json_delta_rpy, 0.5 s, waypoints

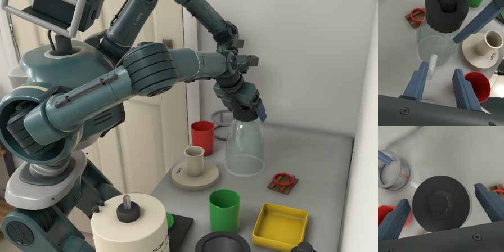R 481 125 180, 28 48 -83, 86 -51 0, 98. L 435 227 184, 20 -64 -74, -95 -30 1, 37. Base. Camera 535 -954 697, -18 87 -46, 98 18 -4

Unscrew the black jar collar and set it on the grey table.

{"right": {"position": {"x": 3.2, "y": -3.0, "z": 2.8}, "rotation": {"roll": -15.4, "pitch": 8.7, "yaw": -54.1}}, "left": {"position": {"x": 6.3, "y": 6.4, "z": -42.8}}, "base": {"forward": -0.1, "left": 0.0, "turn_left": 0.0}}
